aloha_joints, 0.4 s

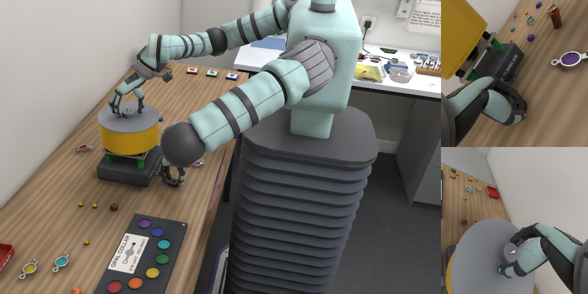R joints 62 13 -53 85 62 -89 63, 494 94 212, -1 0 -100, 83 56 0, 49, tips 13 9 105, 20 70 106, 5 71 105. L joints 55 50 -99 115 33 -67 108, 346 138 16, -11 4 -99, -94 31 12, 22, tips 13 -22 104, 20 -57 105, 5 -56 106. Torso joints 345. Base. Camera 99 1081 822, 10 -82 -57, -98 -17 7
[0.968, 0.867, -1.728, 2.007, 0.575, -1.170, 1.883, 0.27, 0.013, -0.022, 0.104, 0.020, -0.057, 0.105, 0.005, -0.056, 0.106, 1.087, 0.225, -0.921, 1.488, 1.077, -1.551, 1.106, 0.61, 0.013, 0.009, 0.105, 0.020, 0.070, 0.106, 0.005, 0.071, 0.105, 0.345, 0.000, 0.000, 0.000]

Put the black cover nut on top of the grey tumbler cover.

[0.969, 0.867, -1.728, 2.007, 0.575, -1.170, 1.883, 0.09, 0.014, -0.038, 0.100, 0.019, -0.049, 0.103, 0.005, -0.048, 0.103, 1.138, 0.235, -0.885, 1.517, 1.153, -1.632, 1.142, 0.62, 0.013, 0.008, 0.105, 0.020, 0.071, 0.106, 0.005, 0.071, 0.105, 0.345, 0.000, 0.000, 0.000]
